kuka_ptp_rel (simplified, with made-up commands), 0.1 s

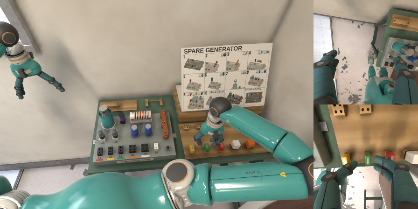R joints 102 137 -73 139 -69 79 -58, 282 -415 900, 0 0 -100, -10 -100 0, 37, tips 0 -28 145, 12 27 147, -12 26 147. L joints 147 71 -84 85 -62 109 -40, 507 216 1109, 0 0 -100, 0 -100 0, 126, tips 0 75 145, 12 -74 147, -12 -74 147. Torso joints 361. Base. Camera -87 -134 1621, 65 -11 -75, -18 -98 -1

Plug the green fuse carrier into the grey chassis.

R: PTP_REL {A1 -0.13, A2 0.32, A3 -0.46, A4 -0.06, A5 -0.20, A6 -0.33, A7 -0.71}
R: GRIP(37.6)
